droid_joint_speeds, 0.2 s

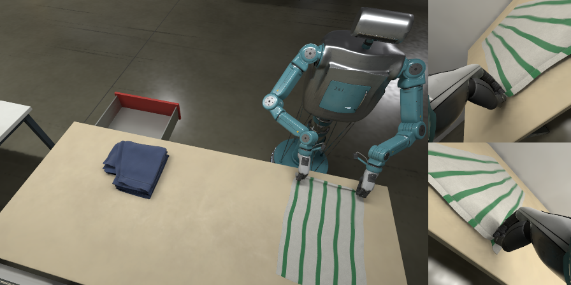R joints 43 28 -55 94 17 -70 52, 540 -146 834, 0 1 -100, 100 1 0, 0, tips 13 45 121, 19 53 124, 4 54 124. L joints 42 24 -52 90 15 -71 50, 553 142 835, 1 0 -100, -100 -1 -1, 0, tips 14 -43 122, 17 -56 124, 4 -53 123. Torso joints 338. Base. Camera 1261 -431 1951, -58 -15 -80, -26 97 1

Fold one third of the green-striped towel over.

[0.00, 0.00, 0.00, -0.01, 0.00, 0.01, 0.00, 1.00, 0.000, 0.000, 0.000, 0.000, -0.008, -0.004, 0.000, 0.000, 0.000, 0.00, 0.00, 0.00, 0.00, 0.00, 0.00, 0.00, 1.00, 0.000, -0.007, -0.003, 0.000, 0.000, 0.000, 0.000, 0.000, 0.000, 0.000, 0.000, 0.000, 0.00]
